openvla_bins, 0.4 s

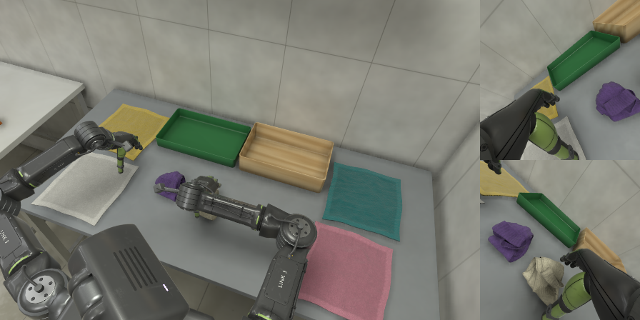R -125 131 1074, -1 60 80, 24 -77 59, 96, tips 15 -12 123, 21 106 124, 4 106 125, -12 106 121, -28 104 102. L -381 -6 1113, -3 68 74, -32 69 -65, 96, tips 15 12 123, 21 -106 124, 4 -106 126, -13 -107 121, -28 -104 102. Base. Camera 972, 3 -67 -74

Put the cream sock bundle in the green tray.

130 116 131 115 129 135 255 128 128 128 128 128 128 128 128 128 128 128 128 128 128 128 128 128 128 128 128 128 255 128 128 128 128 128 128 128 128 128 128 128 128 128 128 128 128 128 128
